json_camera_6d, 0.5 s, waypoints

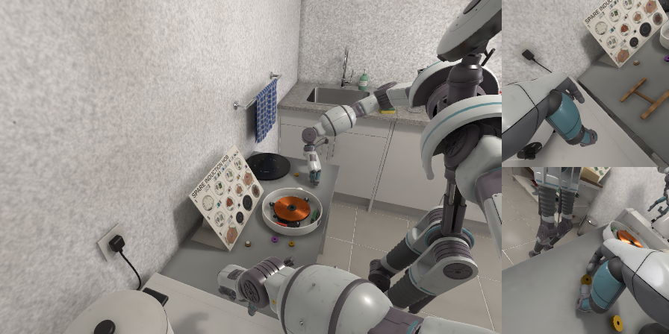R 345 78 1504, 5 83 56, -2 56 -83, 19, tips 24 30 133, 25 86 135, 9 54 93. L -35 379 778, 4 83 56, 77 33 -54, 50, tips 21 -10 153, 21 -106 155, 8 -54 93. Base. Camera 1702, -4 -83 -56
{"right": {"position": [0.345, 0.078, 1.504], "rotation": [0.999, -0.029, -0.042, -0.019, 0.563, -0.826], "gripper": 0.019, "thumb": [0.024, 0.030, 0.133], "index": [0.025, 0.086, 0.135], "middle": [0.009, 0.054, 0.093]}, "left": {"position": [-0.035, 0.379, 0.778], "rotation": [0.632, -0.453, 0.628, 0.774, 0.332, -0.540], "gripper": 0.050, "thumb": [0.021, -0.010, 0.153], "index": [0.021, -0.106, 0.155], "middle": [0.008, -0.054, 0.093]}, "base": [0.000, 0.000, 0.000]}

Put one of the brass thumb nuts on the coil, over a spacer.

{"right": {"position": [0.345, 0.078, 1.504], "rotation": [0.999, -0.029, -0.042, -0.019, 0.563, -0.826], "gripper": 0.009, "thumb": [0.024, 0.035, 0.133], "index": [0.026, 0.076, 0.135], "middle": [0.009, 0.054, 0.093]}, "left": {"position": [-0.035, 0.379, 0.778], "rotation": [0.632, -0.453, 0.628, 0.774, 0.332, -0.540], "gripper": 0.049, "thumb": [0.021, -0.010, 0.153], "index": [0.021, -0.106, 0.155], "middle": [0.008, -0.054, 0.092]}, "base": [0.000, 0.000, 0.000]}
